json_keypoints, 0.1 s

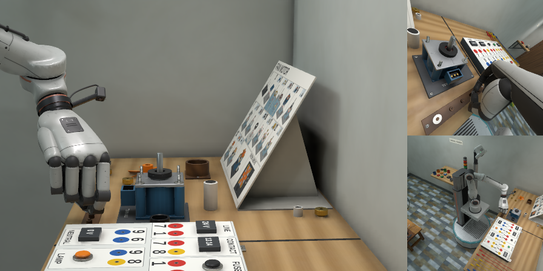R 419 86 25, 0 0 -100, 60 -80 0, 0, tips 24 51 154, 26 80 157, 9 61 94, -14 58 84, -30 58 76. Base. Camera 672 -1046 390, -4 98 -19, 100 4 0
{"arm": {"points": [418.7, 85.9, 145.0, 412.7, 93.7, 25.0, 424.7, 77.7, 25.0], "thumb": [24.3, 50.7, 154.2], "index": [25.8, 80.0, 156.9], "middle": [9.2, 61.0, 94.2], "ring": [-13.7, 57.5, 84.4], "little": [-30.3, 57.5, 75.9]}, "base": [0.0, 0.0, 0.000]}

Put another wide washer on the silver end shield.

{"arm": {"points": [427.3, 90.4, 178.7, 421.2, 98.1, 58.6, 434.8, 83.4, 58.7], "thumb": [24.5, 53.6, 153.0], "index": [26.0, 76.6, 155.3], "middle": [9.2, 61.9, 92.3], "ring": [-14.7, 58.4, 82.3], "little": [-29.9, 58.1, 74.6]}, "base": [0.0, -0.2, 0.000]}
